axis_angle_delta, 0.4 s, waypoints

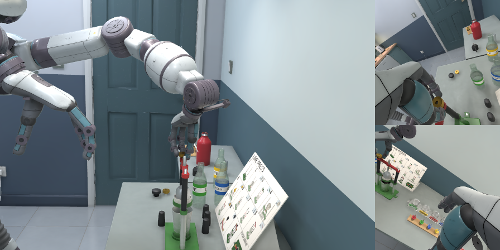R 431 -543 445, 0 0 -100, 100 0 0, 119, tips 21 -14 152, 30 130 154, 6 130 155. L 733 -98 293, 0 0 -100, 49 -87 0, 23, tips 22 -36 154, 30 -80 155, 6 -79 155. Base. Camera 658 -1318 702, 7 97 -25, 100 -6 4

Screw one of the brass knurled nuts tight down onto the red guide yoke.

right position: 0.1 0.1 0.0
left position: 0.2 0.1 0.1; rotation: -0.10 0.18 0.98 0.7; gripper: 0.6; thumb: 0.1 -1.3 -0.4; index: -0.1 0.9 -0.3; middle: 0.0 0.3 -0.2
base: 0.0 0.0 0.0
